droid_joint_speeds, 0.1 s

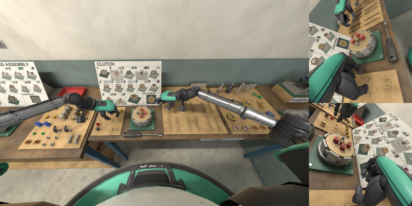R joints 44 47 -67 95 81 -36 -30, 468 -78 72, 8 16 -98, 46 87 18, 14, tips 17 26 106, 17 68 108, 6 43 74, -10 40 66, -21 39 60. L joints 50 70 -76 105 97 -42 -46, 400 220 79, 0 1 -100, -38 93 1, 16, tips 15 -25 124, 15 -69 125, 7 -43 73, -10 -40 66, -21 -39 59. Torso joints 412. Base. Head -3 51. Camera 79 -4 596, 62 -3 -78, -5 -100 0

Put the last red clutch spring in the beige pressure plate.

[0.00, 0.00, 0.00, 0.00, 0.01, 0.00, -0.01, 0.85, 0.000, 0.000, 0.000, 0.000, 0.000, 0.000, 0.000, 0.000, 0.000, 0.000, 0.000, 0.000, 0.000, 0.000, 0.000, -0.25, 0.37, 0.03, -0.11, 0.10, 0.41, 0.12, 0.84, 0.000, 0.000, 0.000, 0.000, 0.000, 0.000, 0.000, 0.000, 0.000, 0.000, 0.000, 0.000, 0.000, 0.000, 0.000, 0.000, 0.000, 0.000, 0.00, 0.00, 0.00]
